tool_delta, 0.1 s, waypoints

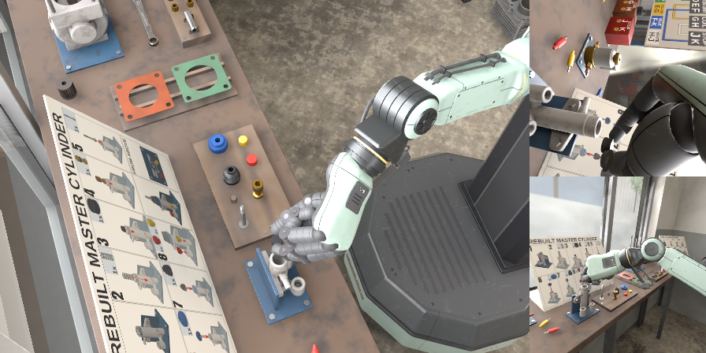R 20 832 358, -80 60 -2, 1 -2 -100, 4, tips 20 39 148, 21 71 149, 8 54 76, -13 51 68. Camera 985, 0 87 49, 100 1 0

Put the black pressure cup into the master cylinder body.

R508519502496501498496t501508498i501492498m500500500r500499501
